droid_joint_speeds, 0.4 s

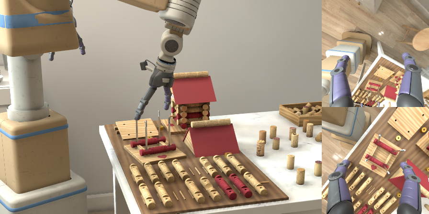R joints 67 42 -92 98 -64 -5 127, 326 -211 163, -10 29 -95, 97 26 -2, 126, tips 0 -72 146, 0 71 147. L joints 107 46 -123 128 -66 -3 -3, 299 301 270, 0 0 -100, 98 17 0, 126, tips 0 75 146, 0 -74 147. Torso joints 644. Base. Camera -611 -1517 658, 57 77 -29, 80 -60 -1

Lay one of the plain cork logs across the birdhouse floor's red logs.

[0.11, 0.20, -0.12, -0.09, -0.16, 0.31, -0.92, 0.00, 0.000, 0.000, 0.000, 0.000, 0.000, 0.000, 0.00, 0.00, 0.00, 0.00, 0.00, 0.00, 0.00, 0.00, 0.000, 0.000, 0.000, 0.000, 0.000, 0.000, 0.000, 0.000, 0.000, 0.000]
